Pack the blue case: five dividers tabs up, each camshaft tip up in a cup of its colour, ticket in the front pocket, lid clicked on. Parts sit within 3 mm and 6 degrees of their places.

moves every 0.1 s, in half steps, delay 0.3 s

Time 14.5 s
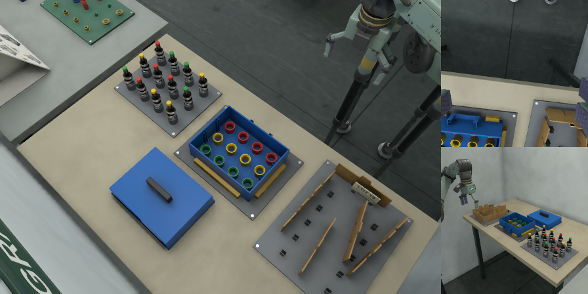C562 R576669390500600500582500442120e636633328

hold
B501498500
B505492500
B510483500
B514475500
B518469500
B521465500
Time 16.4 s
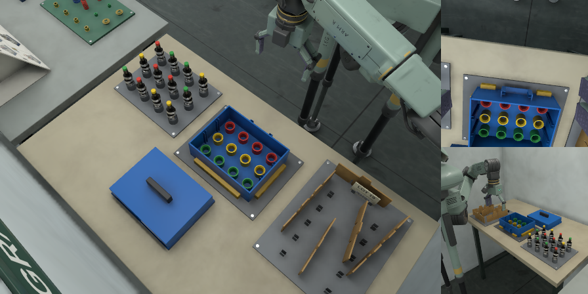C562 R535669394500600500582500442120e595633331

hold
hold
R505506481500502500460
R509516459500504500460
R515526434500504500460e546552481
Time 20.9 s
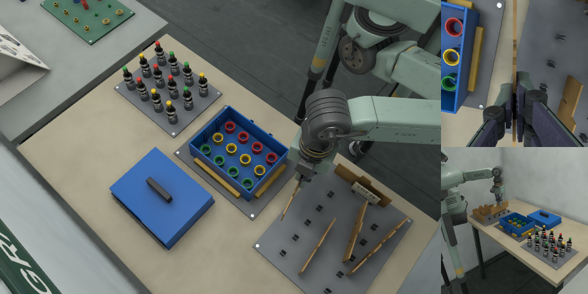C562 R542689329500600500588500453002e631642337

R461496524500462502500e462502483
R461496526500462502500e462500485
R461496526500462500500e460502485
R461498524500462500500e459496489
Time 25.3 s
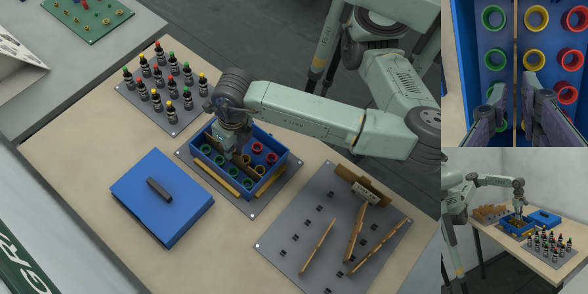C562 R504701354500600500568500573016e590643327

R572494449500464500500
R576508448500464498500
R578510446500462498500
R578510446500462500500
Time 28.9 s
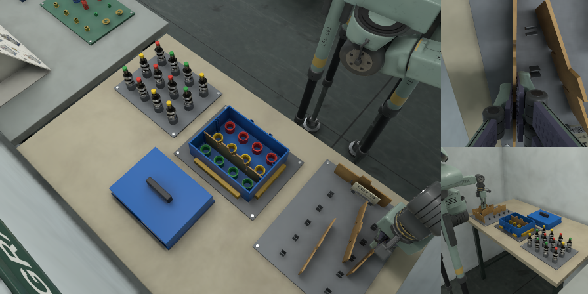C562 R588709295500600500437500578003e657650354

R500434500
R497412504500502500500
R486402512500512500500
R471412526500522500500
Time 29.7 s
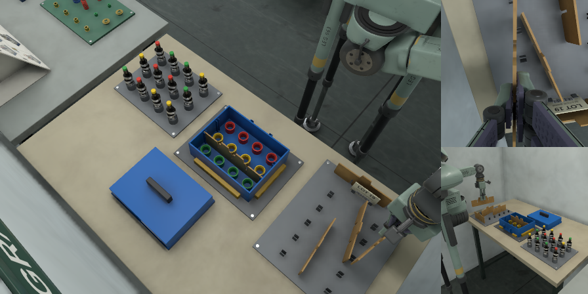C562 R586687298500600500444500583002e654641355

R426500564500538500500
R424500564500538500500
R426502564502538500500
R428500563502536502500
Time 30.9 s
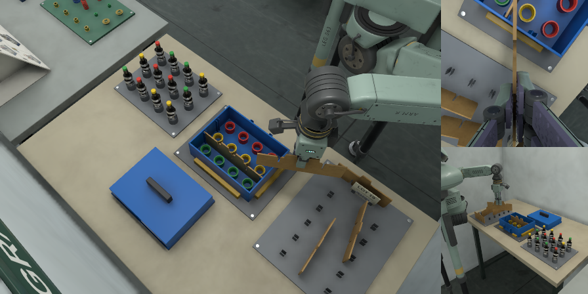C562 R541683338501600500523500597002e630636339

R426512562502536500500
R431514561500536502500
R445512549500530502500
R462508534502520502500
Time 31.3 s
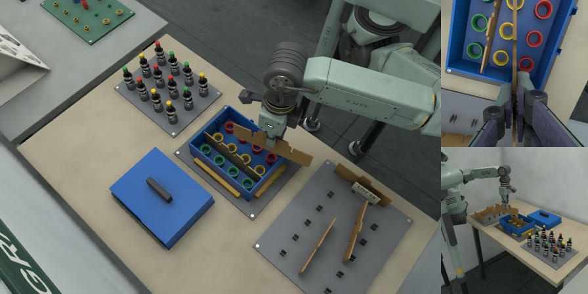C562 R525684352501600500549500587002e611638331

R481504517502510500500
hold
R500500500
hold
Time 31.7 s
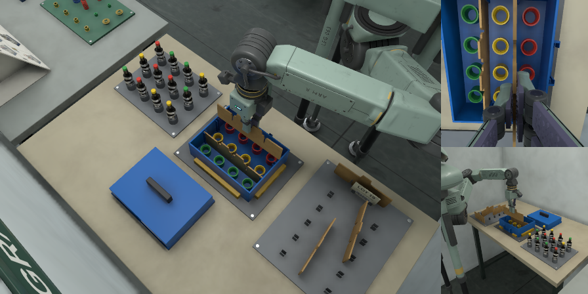C562 R513687362500600500567500574002e596638329

R500504500
R500524500
R500546498
R500548498
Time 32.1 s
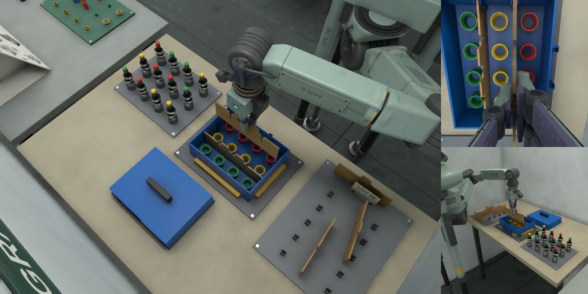C562 R512687363500600500568500573002e595638329

R500536500500500502500
R500536500
R500546500
R500548500
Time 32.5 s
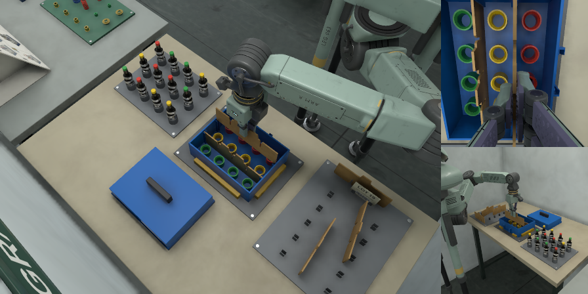C562 R512694363501600500568499573002e595641328

R500542500
R500530500
R500522500
hold
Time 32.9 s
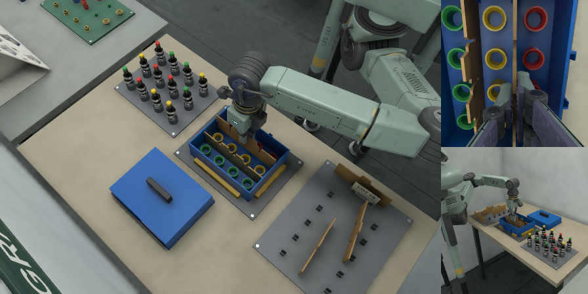C562 R512703363500600500568500574002e595645326

hold
hold
R500502500500500500510
hold
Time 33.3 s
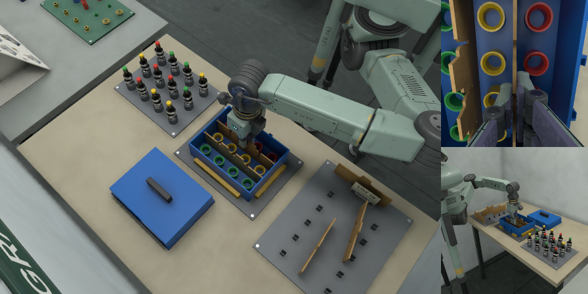C562 R512708363500600500568500573002e595647325

hold
hold
hold
hold
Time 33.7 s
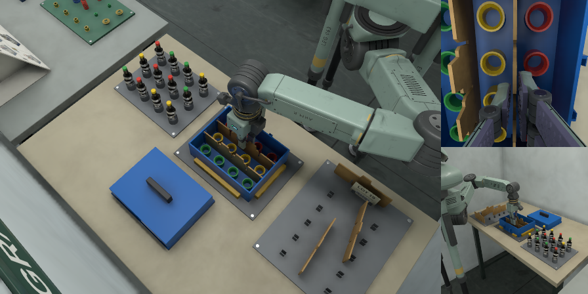C562 R512708363500600500568500574012e595647326

R500486500
R500460500
R500430500
R502406498
R524414490500500500515
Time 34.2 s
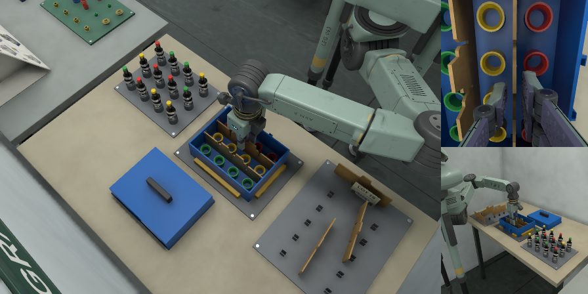C562 R512708363500600500568500573016e595646326

R561446476
R591484465
R604508459
R606516459
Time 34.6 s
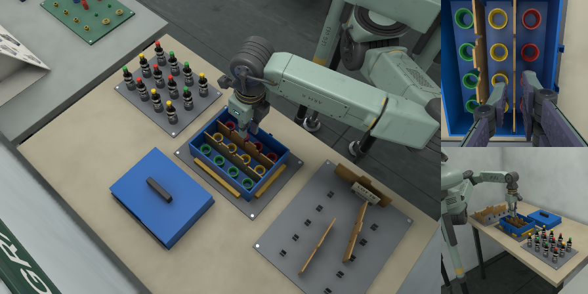C562 R514690362499600500568501574016e598640328

R609518458
R609518458e622530547
R609518458e619514565
R608516460e614506578
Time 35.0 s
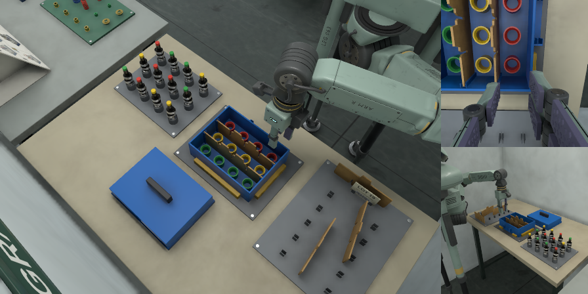C562 R535689354499600500568501574031e621646331

R609518458500498498500e605508585
R607518457e596506592
R609518458e585506596
R600514462e570500591
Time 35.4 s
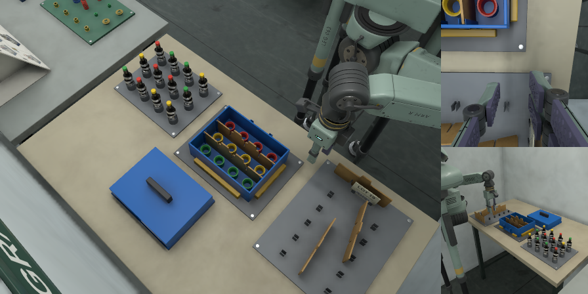C562 R558693345499600500568501574031e647651343

R578512469e546488575
R548508480e524488547
R522504492e509494520
hold
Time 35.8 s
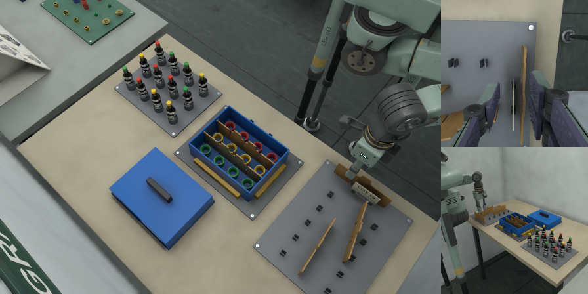C562 R580696336499600500567500574031e665652363

hold
hold
R498514500500502500487
R498530500
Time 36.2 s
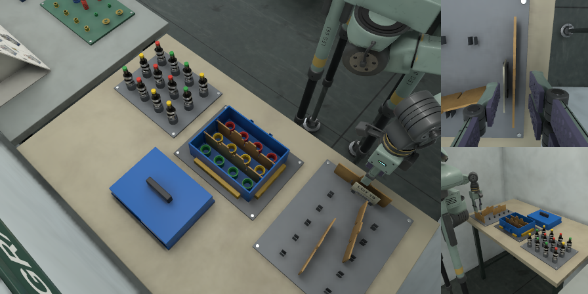C562 R586697334500600500567500574031e668651369

R498534500500502500500
R500528500500500500472
R500518500
hold
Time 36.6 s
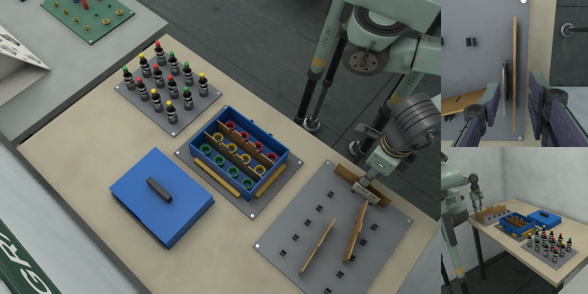C562 R586701334500600500568500574028e669652369

hold
R500486500
R500468500
R500436500
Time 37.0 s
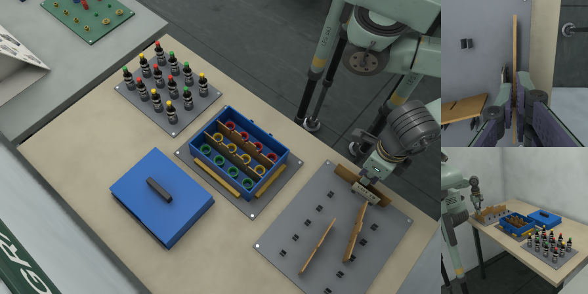C562 R586704334500600500568500574003e669654368

R496416501500498500500
R477422506500488500500
R457442513500476500500
R442466517500466500500
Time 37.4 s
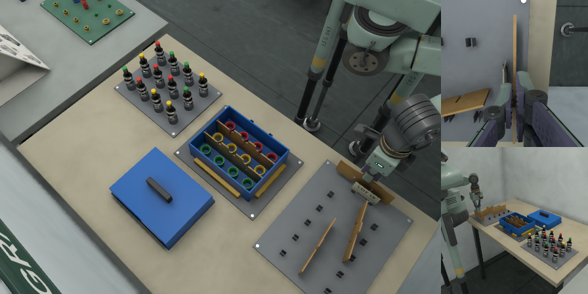C562 R586697334500600500568500574002e668651369

R438484518500464500500e460458471
R436492519500464500500e458486450
R433494521502462500500e455500442
R436492519502462502500e454496449
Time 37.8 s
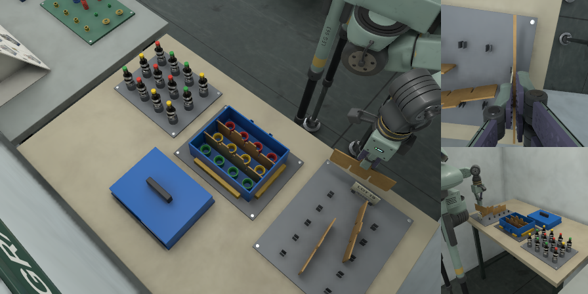C562 R578685336500600500555500583002e662640366

R438492520500462502500e451492453
R438492520500464500500e449488457
R436492519500462500500e441496451
R436492519500462502500e440506449
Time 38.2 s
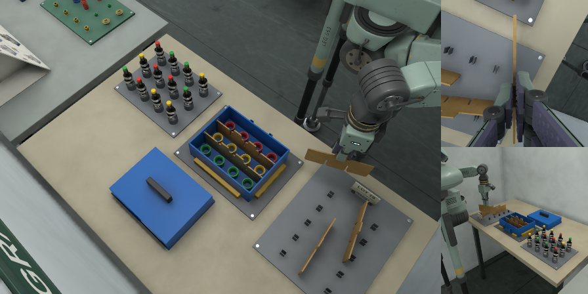C562 R564683340500600500531500595002e652637355

R436494519500462502500e439500455
R436498519500462500500e436496461
R435500521500462500500e435492467
R435500521500462500500e431500464
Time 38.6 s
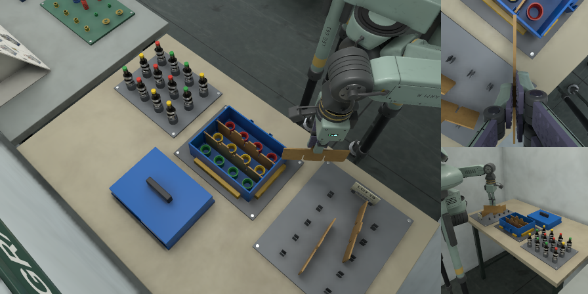C562 R551681345500600500504500600002e640636345

R436498519500464502500e429512462
R436500519500464502500e427514465
R436500519500462500500e427506473
R435500521500462500500e428500480
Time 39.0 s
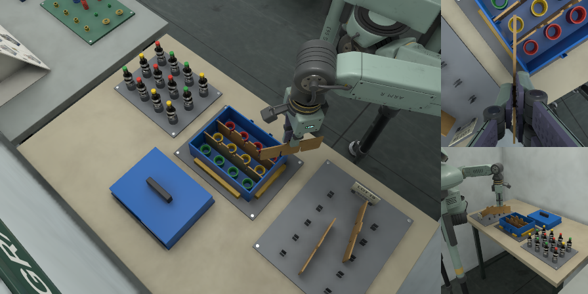C562 R537681349501600500476500597002e625635338

R433500521500462502500e431492488
R434500519500462502500e429500488
R438500518500464502500e432502492
R448500518500470500500e445494499
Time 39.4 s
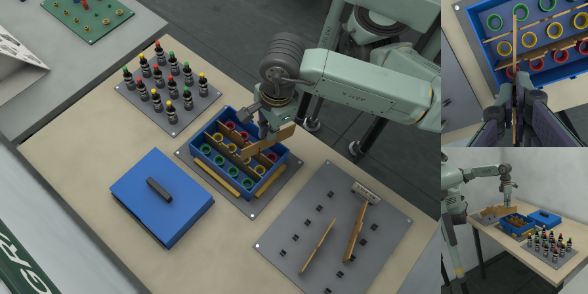C562 R524681354501600500451500587002e609636332

R463500512500478500500e458500499
R481498507500488502500e476506496
R494500501500496502500e492506497
R500500500
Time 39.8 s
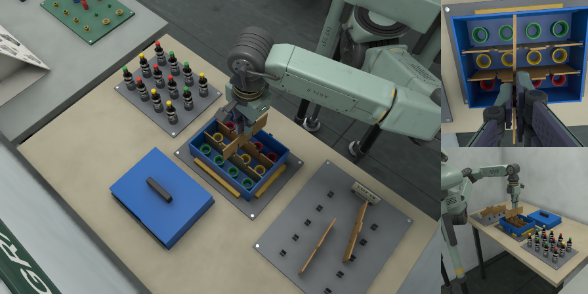C562 R511681358501600500430500572002e595635330

hold
hold
hold
R500530500
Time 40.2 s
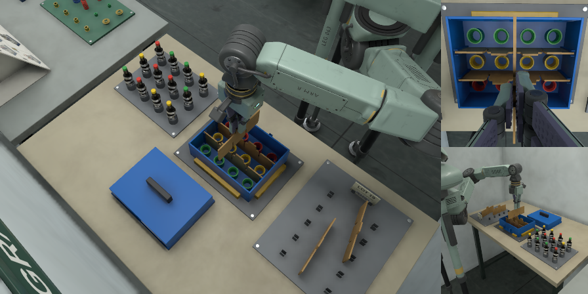C562 R508681358500600500426500568002e592636330

R500556500
R500556500
R500538500
R500534500
R500538500
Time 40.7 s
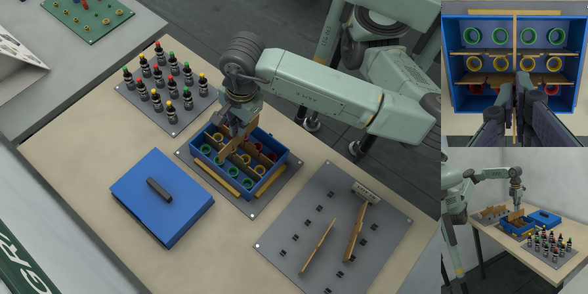C562 R508687358500600500427500568002e593638329

R500546500
R500546500
R500540500
R500526500
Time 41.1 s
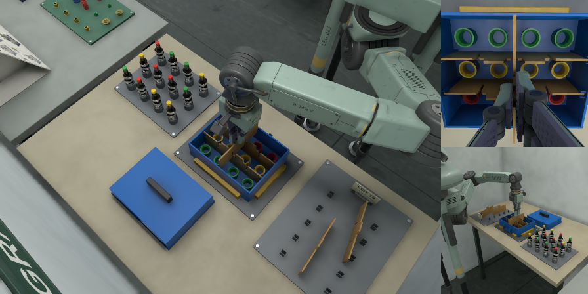C562 R508695358500600500426500568002e593642327

R500512500
hold
hold
R500500500500500500510
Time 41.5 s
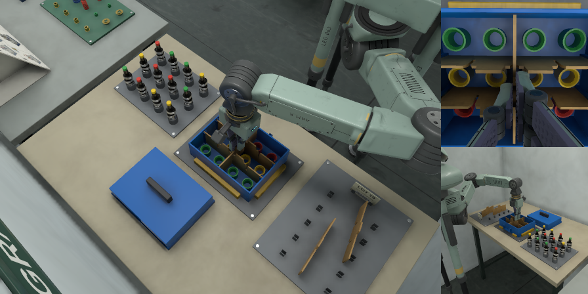C562 R508703358500600500427500568002e593645326

R500500500500500498507
hold
R500500500500500500500
R500486500
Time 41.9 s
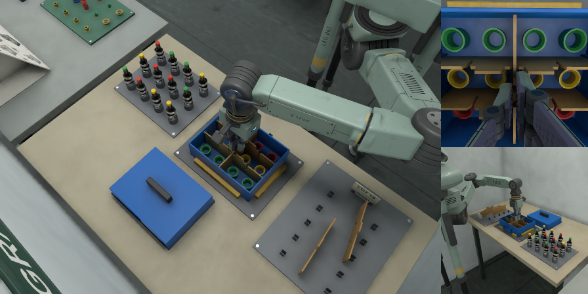C562 R508704358500600500427500568007e593645326

R500462500
R512442490500498500518
R533438473500496500500e539484509
R556456455500494500500e566500505
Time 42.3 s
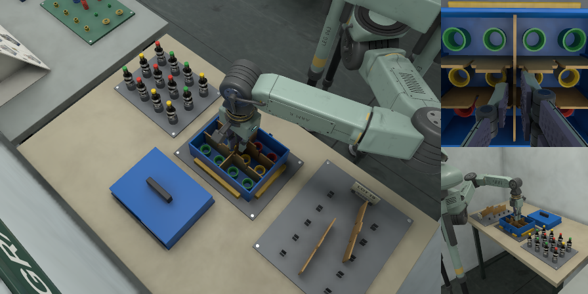C562 R508702358500600500427500568013e593644326

R578484438500492500500
R589506432500490498500
R594512427500490498500
R589510430500490500500
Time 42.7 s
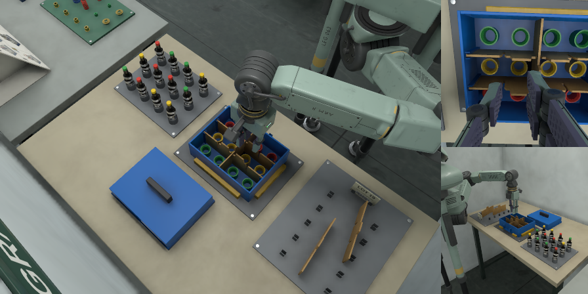C562 R516691352499600500424500565031e601642328

R589510428500490500500
R589510428500490498500
R592510426498490498500
R591510428498490498500e575496547
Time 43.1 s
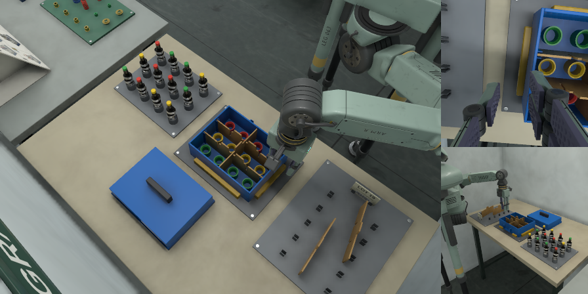C562 R536693336499600500420499559031e623647331

R591510428498488500500e568492550
R589510428500488500500
R589510428500490500500
R580510437500492498500
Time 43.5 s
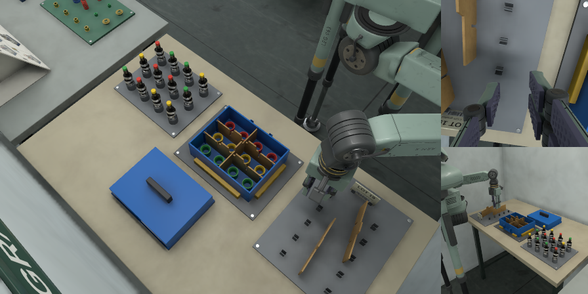C562 R555695321500600500415500553031e640650339

R566508448498492498500
R542504467
R517502485
hold
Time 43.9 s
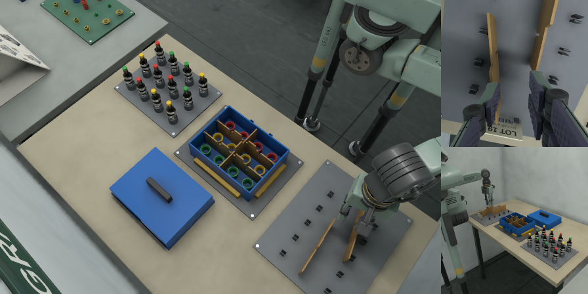C562 R573697307500600501412499547031e651653346

hold
hold
R500514502500498500487
R502530502
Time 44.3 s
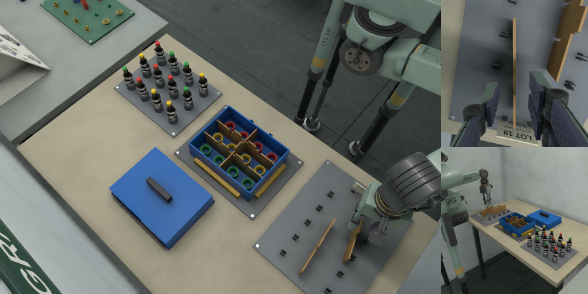C562 R576697303500600500411500546031e653654348

R502534502
R500528500500500500473
R500518500
hold
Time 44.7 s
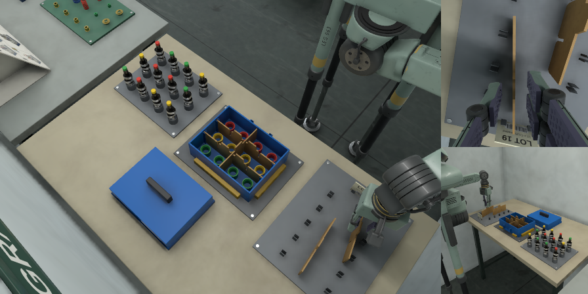C562 R576701304500600500411500545027e654655348

hold
R500486500
R498464502
R495432503500502500500
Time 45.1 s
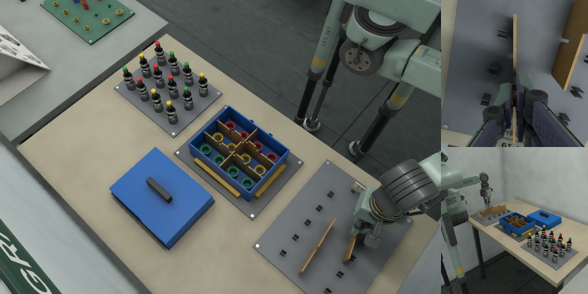C562 R577704304500600500411500545003e654657348

R488408508500504500500
R472406522500506500500
R451420538500510500500
R430454553500512498500
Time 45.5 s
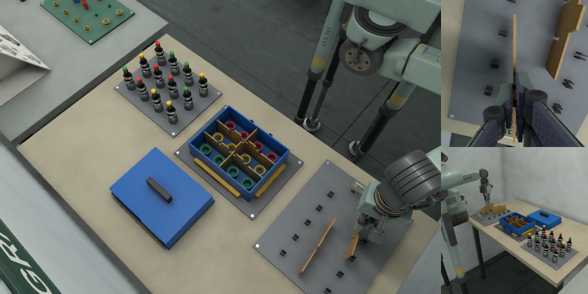C562 R576695304500600500411500546002e653653348

R418484563500512498500
R411498568500510500500
R409500570502510502500
R411500568502510502500
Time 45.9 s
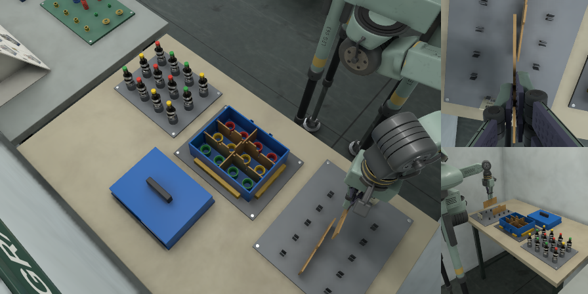C562 R564681313501600500415501552002e646644346

R412502566502510500500e434484468
R411502570500512500500e426484469
R409500570500512502500e420484470
R411498568500510502500e411506462
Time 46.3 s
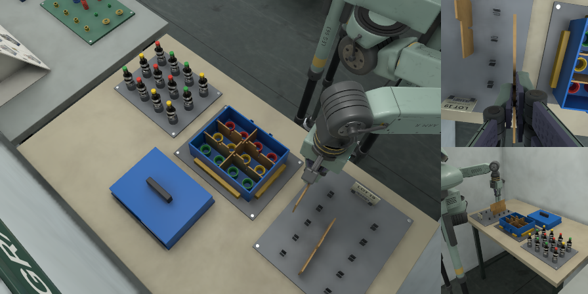C562 R546681328501600500419501558002e635638341

R412500566502510502500e404510465
R428502555502508500500e420500480
R449500538500506500500
R474498522500504502500
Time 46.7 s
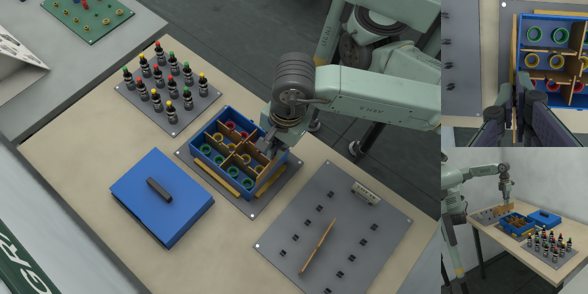C562 R527681343500600500424501565002e617636334

R491500507
hold
hold
hold
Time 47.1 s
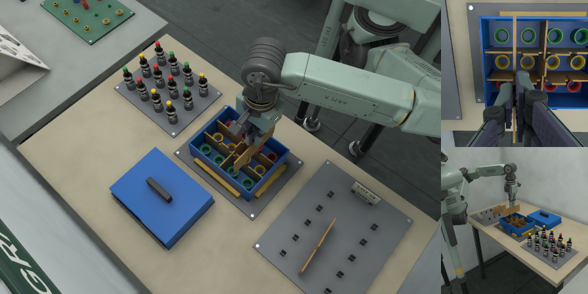C562 R517681350500600500427501568002e604635331

R502530498
R500558498
R500556500
R500538500
R500532500
